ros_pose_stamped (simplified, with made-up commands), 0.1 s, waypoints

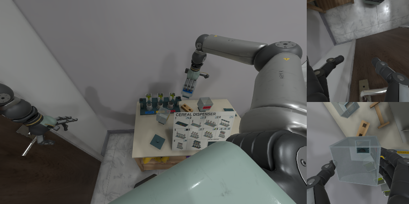R 572 -548 320, 12 -15 -98, -62 76 -19, 87, tips 0 -55 145, 23 49 146, 0 49 146, -23 49 146. L 554 332 277, 0 0 -100, -74 68 0, 60, tips 0 40 145, 23 -103 129, 0 -38 147, -23 -102 129. Base. Head -25 48. Camera 127 -34 810, 60 -28 -75, -42 -91 0
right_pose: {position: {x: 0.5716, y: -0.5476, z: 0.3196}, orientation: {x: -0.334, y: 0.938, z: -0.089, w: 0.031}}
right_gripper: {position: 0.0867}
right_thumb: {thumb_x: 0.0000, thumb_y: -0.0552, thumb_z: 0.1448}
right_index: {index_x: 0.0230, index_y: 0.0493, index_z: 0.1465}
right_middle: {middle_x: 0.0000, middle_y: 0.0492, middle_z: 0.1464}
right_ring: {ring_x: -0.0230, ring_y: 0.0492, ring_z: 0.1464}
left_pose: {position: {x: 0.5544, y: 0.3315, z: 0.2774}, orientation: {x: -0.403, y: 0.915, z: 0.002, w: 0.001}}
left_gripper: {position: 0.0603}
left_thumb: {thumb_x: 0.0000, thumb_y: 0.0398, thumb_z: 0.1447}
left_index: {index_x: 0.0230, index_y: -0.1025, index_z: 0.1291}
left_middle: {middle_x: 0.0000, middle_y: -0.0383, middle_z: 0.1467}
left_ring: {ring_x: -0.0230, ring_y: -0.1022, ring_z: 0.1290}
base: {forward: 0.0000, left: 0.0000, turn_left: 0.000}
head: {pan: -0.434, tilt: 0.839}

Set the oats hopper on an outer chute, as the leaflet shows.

right_pose: {position: {x: 0.5972, y: -0.5014, z: 0.3273}, orientation: {x: -0.339, y: 0.936, z: -0.086, w: 0.033}}
right_gripper: {position: 0.0730}
right_thumb: {thumb_x: 0.0000, thumb_y: -0.0332, thumb_z: 0.1448}
right_index: {index_x: 0.0230, index_y: 0.0358, index_z: 0.1464}
right_middle: {middle_x: 0.0000, middle_y: 0.0356, middle_z: 0.1462}
right_ring: {ring_x: -0.0230, ring_y: 0.0357, ring_z: 0.1463}
left_pose: {position: {x: 0.5544, y: 0.3310, z: 0.2772}, orientation: {x: -0.403, y: 0.915, z: -0.001, w: -0.001}}
left_gripper: {position: 0.0614}
left_thumb: {thumb_x: 0.0000, thumb_y: 0.0401, thumb_z: 0.1447}
left_index: {index_x: 0.0230, index_y: -0.1017, index_z: 0.1299}
left_middle: {middle_x: 0.0000, middle_y: -0.0386, middle_z: 0.1467}
left_ring: {ring_x: -0.0230, ring_y: -0.1018, ring_z: 0.1299}
base: {forward: -0.0001, left: -0.0003, turn_left: 0.001}
head: {pan: -0.431, tilt: 0.839}
